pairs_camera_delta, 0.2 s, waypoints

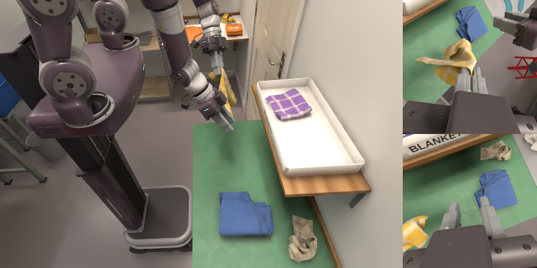R 90 -31 728, 61 66 43, -20 66 -73, 34. L 64 -229 821, 18 98 11, -75 20 -63, 6. Base. Camera 1653, -7 -68 -73

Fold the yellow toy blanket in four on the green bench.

R: position x=-6 y=+10 z=-1 rotation rx=+0.0 ry=-2.2 rz=-6.2 | L: position x=+1 y=-2 z=-2 rotation rx=-0.2 ry=-8.4 rz=+2.3 grip=-6 | base forward=+0 left=+0 turn_left=+0.0
